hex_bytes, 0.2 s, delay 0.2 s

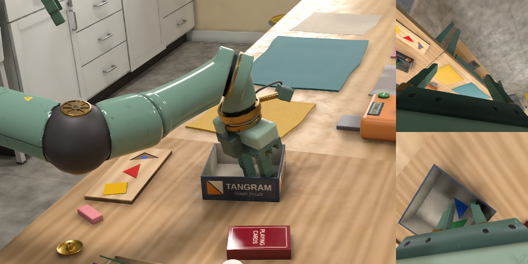R 64 539 1005, 20 97 15, 61 0 -79, 37. L -317 303 1351, 33 94 8, -23 0 97, 110. Camera 558, -3 40 91, 100 8 0

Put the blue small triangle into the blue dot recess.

7FB7FA807800800800C5F800800800800800800000
